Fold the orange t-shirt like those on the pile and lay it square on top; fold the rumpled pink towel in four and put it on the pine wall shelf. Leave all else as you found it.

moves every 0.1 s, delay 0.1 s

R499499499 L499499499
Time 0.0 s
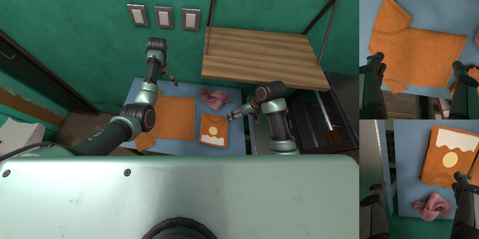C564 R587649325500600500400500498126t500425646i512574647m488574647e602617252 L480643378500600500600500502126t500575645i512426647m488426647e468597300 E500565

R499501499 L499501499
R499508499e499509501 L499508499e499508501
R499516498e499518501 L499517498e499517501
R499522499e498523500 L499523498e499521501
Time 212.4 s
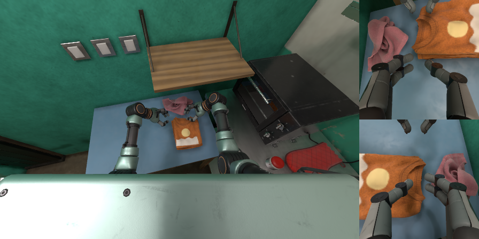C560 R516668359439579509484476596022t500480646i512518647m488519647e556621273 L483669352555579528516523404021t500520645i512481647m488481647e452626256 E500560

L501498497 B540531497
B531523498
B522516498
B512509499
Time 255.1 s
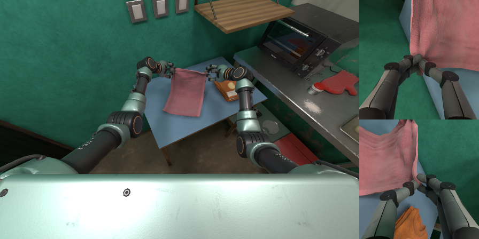C560 R545626409448550569513424564000t500493646i512503646m488502647e573611290 L492632420549561563487576436000t500508646i512498647m488492647e456596303 E500560

R501510505499501500500 L501510505
R501508504499500500500 L501509503499499501500
R500504501499500500500 L500505501
hold
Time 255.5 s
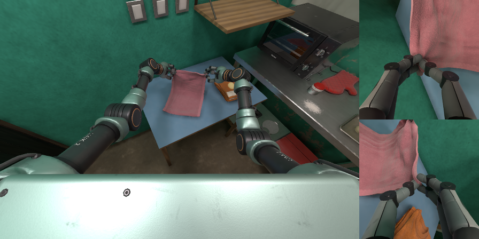C560 R546630412448551569513425565000t500493646i512503647m488502647e573610292 L493637423547563562487574434000t500508646i512498647m488492647e456590307 E500560

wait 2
R500499499
hold
L500499497
L499498496
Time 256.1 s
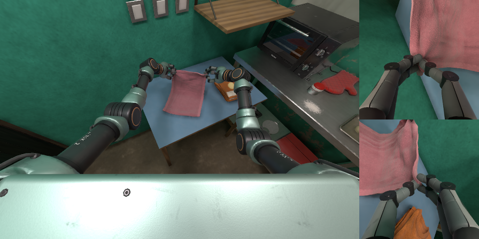C560 R546631412449551569513426565000t500493646i512503647m488502647e573609292 L493637423547563562487574434000t500508646i512498647m488492647e456589308 E500560

hold
hold
hold
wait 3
R499493497 L499493496
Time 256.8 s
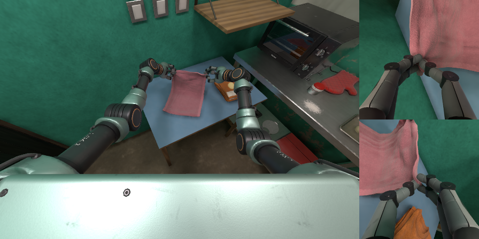C560 R546631412449551569513426565000t500493646i512503647m488502647e573609292 L492637422547563562487574434000t500508646i512498647m488492647e456590307 E500560

R499487495501500500500 L499487494501501499500
R498484493 L499484493
R498483492502500500500 L498483492501500499500
R498481492 L498481491502500499500
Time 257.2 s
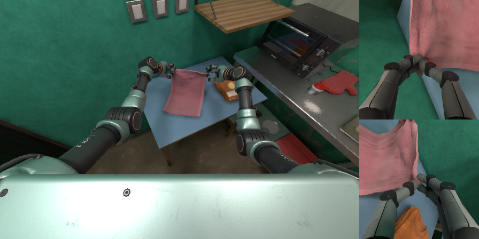C560 R546627411449551569513425565000t500493646i512503647m488502647e573610291 L492633421548562562487575435000t500508646i512498647m488492647e456593305 E500560

R498481491502500499500 L498480490502501499500
R497477489 L498477490502501499500
R497476488502500500500 L497475489502501499500
R497474487503500500500 L497474486502501498500
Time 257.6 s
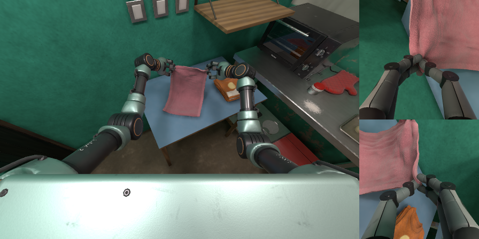C560 R545618407449549571513423563000t500493646i512503646m488502647e573612289 L491624418549560563487577437000t500508646i512498647m488492647e456598301 E500560

R496472485 L497472485503501498500
R496470483502499500500 L496471484502502499500
R496470482 L496470482501502499500
R496471481501500499500 L496470481501501499500
